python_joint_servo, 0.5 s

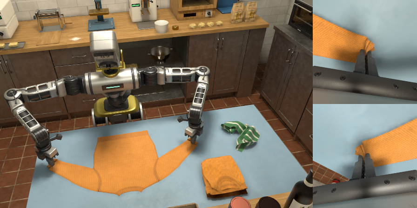R joints 103 81 -116 116 -94 77 -106, 358 -367 835, 0 0 -100, 63 78 0, 4. L joints 92 85 -103 112 -94 80 -113, 357 401 835, 0 0 -100, -63 78 0, 4. Torso joints 346. Base. Camera 1356 33 1932, -78 13 -62, 18 98 -2
right.servo_j([1.802, 1.407, -2.024, 2.026, -1.641, 1.351, -1.847])
right.gripper.move(0.004)
left.servo_j([1.603, 1.475, -1.797, 1.961, -1.647, 1.391, -1.971])
left.gripper.move(0.004)
torso.move(0.346)
base.move(0.000, 0.000, 0.000)

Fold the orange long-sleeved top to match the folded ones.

right.servo_j([1.824, 1.403, -1.996, 2.047, -1.612, 1.397, -1.879])
right.gripper.move(0.000)
left.servo_j([1.661, 1.461, -1.721, 2.025, -1.585, 1.517, -2.032])
left.gripper.move(0.000)
